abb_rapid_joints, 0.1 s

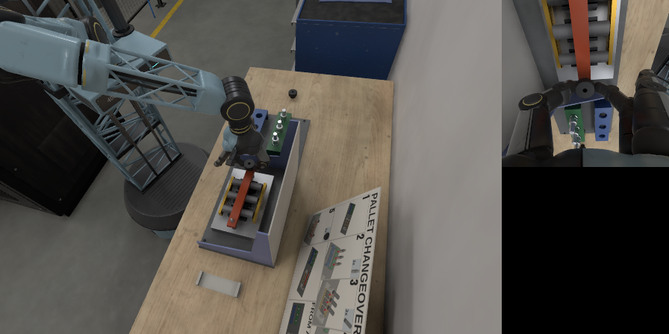R joints 40 57 62 108 119 -56 37, 691 42 113, 0 1 -100, -97 -24 0, 29, tips 0 -27 175, 30 101 174, 0 25 177, -30 95 176. Torso joints 559. Camera 1067 -305 849, -41 38 -83, 79 61 -11
MoveAbsJ [39.9,56.9,61.5,108.4,118.5,-56.2,37.2], vmax, fine, tool0;
g_MoveTo 28.6;
Set_thumb [0.0,-27.4,174.7];
Set_index [30.3,101.4,174.3];
Set_middle [0.0,24.6,177.0];
Set_ring [-30.3,94.9,176.0];
Set_torso [558.6];

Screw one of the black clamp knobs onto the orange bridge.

MoveAbsJ [38.2,54.3,58.2,108.7,121.2,-53.2,58.8], vmax, fine, tool0;
g_MoveTo 14.1;
Set_thumb [0.0,-6.0,166.9];
Set_index [30.3,107.6,169.6];
Set_middle [0.0,-8.7,162.3];
Set_ring [-30.3,94.8,176.1];
